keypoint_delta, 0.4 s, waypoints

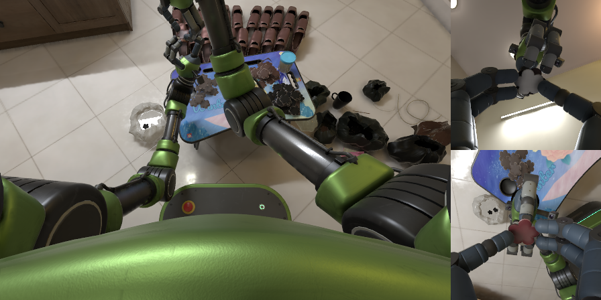R -117 405 510, 0 100 0, 83 0 -56, 24, tips 0 -22 129, 12 19 131, -12 19 131. L -125 406 506, 0 -100 0, 75 0 66, 22, tips 0 22 129, 12 -17 131, -12 -17 131. Camera 1000, 0 93 36, 100 0 0

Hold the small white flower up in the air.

R500500500489500507511500493t500493500i500509500m500509500 L500500500489500490511500510t500495498i500502499m500503498
